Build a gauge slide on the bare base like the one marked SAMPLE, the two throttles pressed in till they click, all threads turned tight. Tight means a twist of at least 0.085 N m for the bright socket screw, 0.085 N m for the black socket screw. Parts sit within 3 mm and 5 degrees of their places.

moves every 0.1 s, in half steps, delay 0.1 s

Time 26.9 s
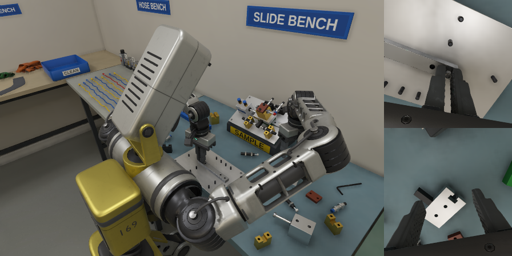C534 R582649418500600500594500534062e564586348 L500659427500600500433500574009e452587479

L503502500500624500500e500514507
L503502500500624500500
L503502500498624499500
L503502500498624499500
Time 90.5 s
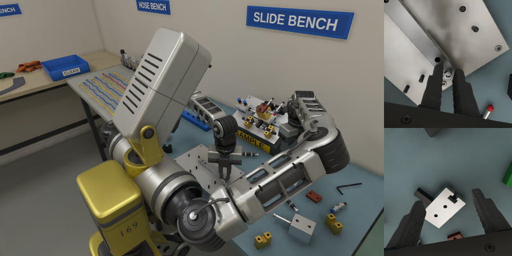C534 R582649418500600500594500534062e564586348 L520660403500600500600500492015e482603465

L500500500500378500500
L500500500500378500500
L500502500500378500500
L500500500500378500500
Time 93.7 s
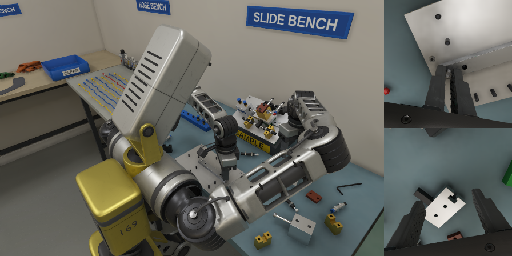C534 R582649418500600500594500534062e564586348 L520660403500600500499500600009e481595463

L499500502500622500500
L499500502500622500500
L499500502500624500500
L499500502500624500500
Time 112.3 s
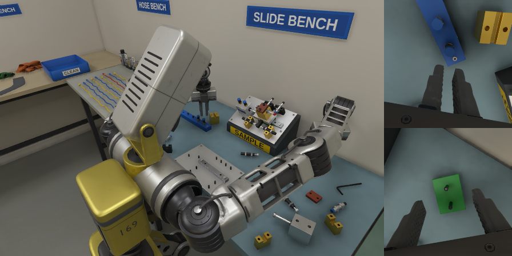C534 R614653427504597525599500486062e564600359 L505646494500600499600500509014e435604486

hold
hold
hold
hold
hold
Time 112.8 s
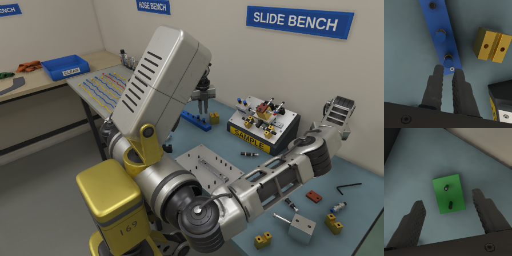C534 R614652427504597525599500486062e564600359 L505646497500600500599500517014e435604486

L503500500
hold
L500502500
hold
hold
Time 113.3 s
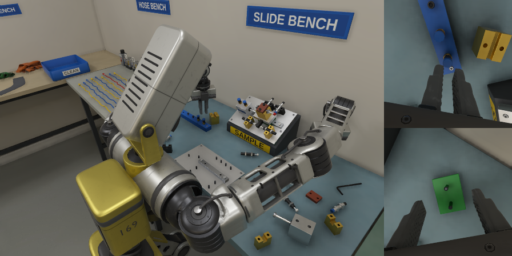C534 R614652427504597525599500486062e564600359 L505647497500600500599500517014e435604486

R500518500 L500500500500500500508
R499538502
R500550500
R500548500
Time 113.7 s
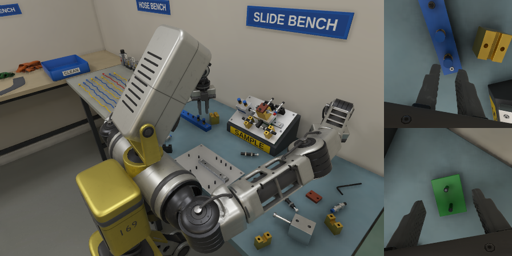C534 R613656427504597525599500486062e565602359 L505647497500600500599500517022e435604486

R501540498
R500532500
R500518500
hold
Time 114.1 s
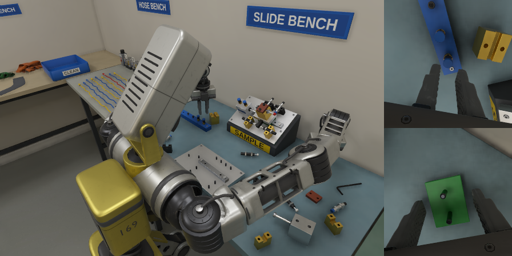C534 R613665427503597525599500486062e566606358 L505647497500600500599500517022e435604486

hold
R500500500500500500460
R500500500500500500460
R500500500500500500460
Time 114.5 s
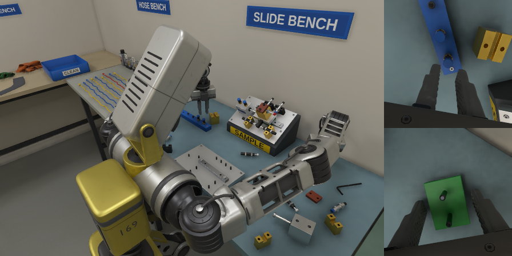C534 R614666427504597525599500486045e566606358 L505647497500600500599500517022e435604486

R500500500500500500490
R500496500500500500490
R497470500500498500490
R488442499
R458424497503490500500
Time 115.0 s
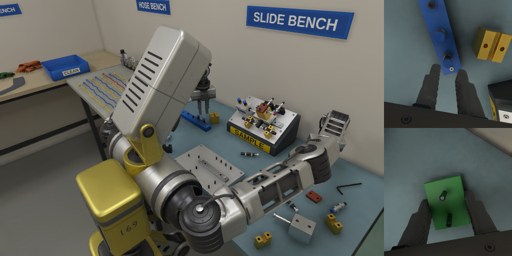C534 R613664427503597525599500486043e566605358 L505647497500600500599500517022e435604486

R424426490502482501500e510426441
R396440487500476500500
R378460484500474500500
R371478484499472502500
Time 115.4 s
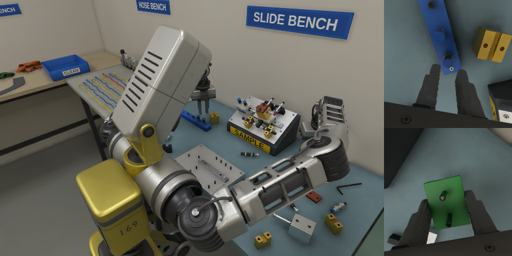C534 R599650426501597526600500497043e567591347 L505647497500600500599500517022e435604486

R370486483499470502500
R368492485499468502500
R368494485502470501500
R368494485500470503500e490474490
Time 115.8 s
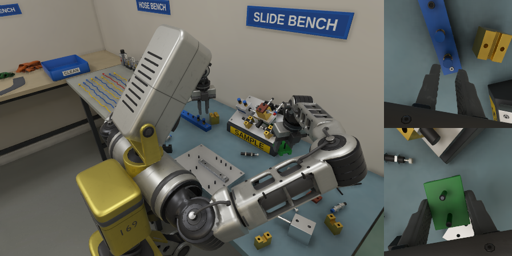C534 R572646423496597525598499519043e567584338 L505647497500600500599500517022e435604486

R368494485499470502500e486472500
R368496485499470502500e486474510
R368496485500470500500e486478517
R368500485502470501500e481478526
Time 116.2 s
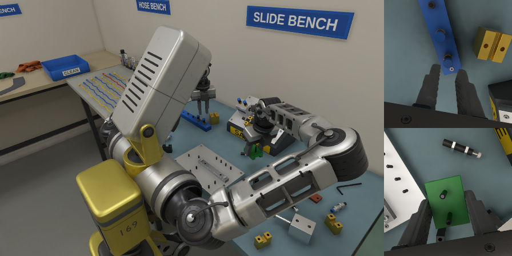C534 R544646419490597523592500539043e564579337 L505647497500600500599500517022e435604486

R371510484502470501500 L500500500
R384528486499474502500
R405542489499478502500
R441550493499486502500
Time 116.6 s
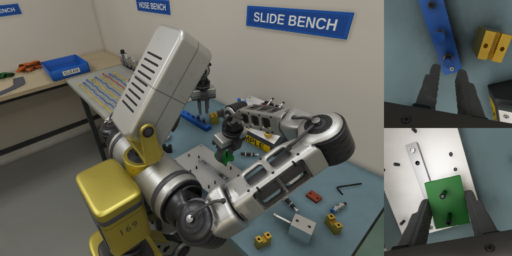C534 R518648416486597521582500558043e560575344 L505647497500600500599500517022e435604486

R473546496
R494528498
hold
hold
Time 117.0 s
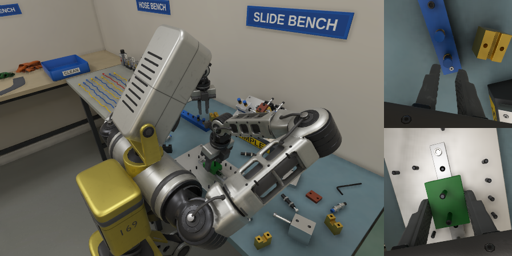C534 R510657415484597519578501563043e559577351 L505647497500600500599500517022e435604486

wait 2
R502500501
R500502503
R500506503500498500500
R500508500
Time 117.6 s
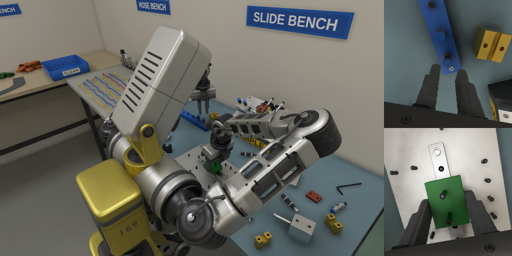C534 R510658416484597520578500563043e559577351 L505647497500600500599500517022e435604486

R501508498
hold
hold
hold
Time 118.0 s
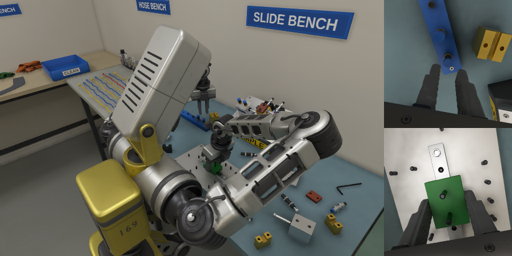C534 R510658416483596521577500563043e559578351 L505647497500600500599500517022e435604486

R500506500
R502506501
hold
R501506498
R500506497
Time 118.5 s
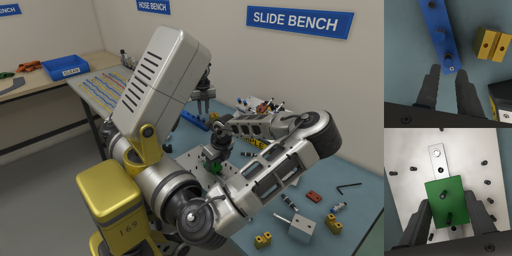C534 R510658416483596520577501564043e559578351 L505647497500600500599500517022e435604486

R498506496
hold
R500506497498500499500
hold
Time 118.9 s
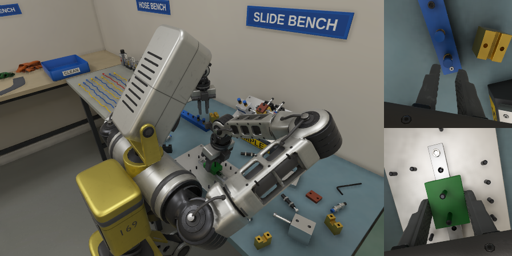C534 R510658416483596521578500563043e559578351 L505647497500600500599500517022e435604486

hold
R501498498
R500490497
hold
R500494500
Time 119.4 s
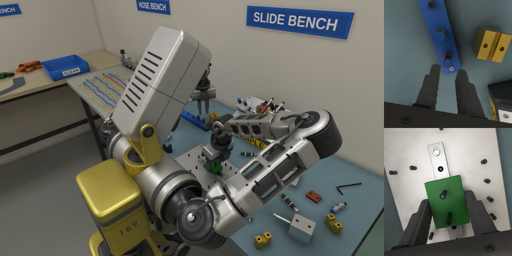C534 R510657416483597520578500563043e559577351 L505647497500600500599500517022e435604486

hold
hold
R500500500
R498504499
